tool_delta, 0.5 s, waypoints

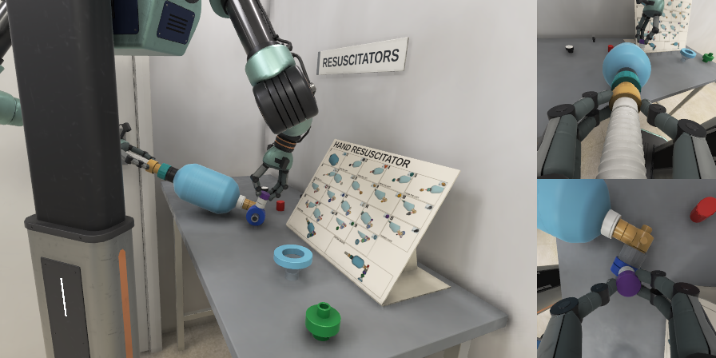R 1 292 944, -32 94 10, 87 25 43, 20, tips 0 -18 143, 12 19 146, -12 19 145. L -373 243 1038, 88 46 -9, -5 -11 -99, 32, tips 0 25 144, 12 -25 146, -12 -24 145. Base. Camera 396, 1 25 97, 100 -4 0

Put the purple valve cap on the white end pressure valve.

R500500496500500500485t500535479i500469485m500470486 L500501499500500500485t500463481i500534484m500532485 B500500500
